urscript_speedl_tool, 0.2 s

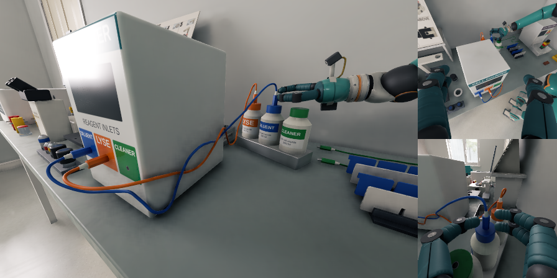R 190 28 436, -88 13 45, 44 -8 89, 22, tips 0 -20 129, 12 19 130, -12 19 130. L -246 -216 201, 69 58 43, 53 0 -85, 126, tips 0 75 145, 12 -74 147, -12 -74 147. Base. Camera 199, 0 33 94, 100 0 0

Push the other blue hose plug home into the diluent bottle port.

speedl(in_tool([0.037, -0.007, -0.117, 0.32, -0.12, -0.43]), a=5) # right
rq_move(203) # right
set_thumb([0.000, 0.000, 0.000]) # right
set_index([0.000, 0.000, 0.000]) # right
set_middle([0.000, 0.000, 0.000]) # right
speedl(in_tool([0.000, 0.000, 0.000, 0.00, 0.00, 0.00]), a=5) # left
rq_move(0) # left
set_thumb([0.000, 0.000, 0.000]) # left
set_index([0.000, 0.000, 0.000]) # left
set_middle([0.000, 0.000, 0.000]) # left
set_base([0.000, 0.000, 0.00])
